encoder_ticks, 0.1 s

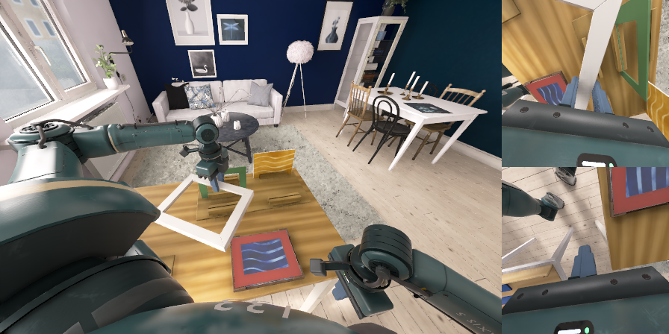R joints 59 26 -79 120 -115 100 -46, 321 -47 117, -1 1 -100, 71 70 0, 0. L joints 78 82 -83 116 86 -84 -43, 380 381 185, 5 -1 -100, 97 22 5, 26. Torso joints 455. Base. Head 35 38. Camera 100 50 588, 65 45 -61, 57 -82 0
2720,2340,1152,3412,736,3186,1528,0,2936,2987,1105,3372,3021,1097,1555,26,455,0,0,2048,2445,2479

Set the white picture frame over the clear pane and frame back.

2724,2340,1156,3415,742,3191,1531,0,2971,2919,1017,3402,2980,1138,1762,0,451,0,0,2048,2445,2479
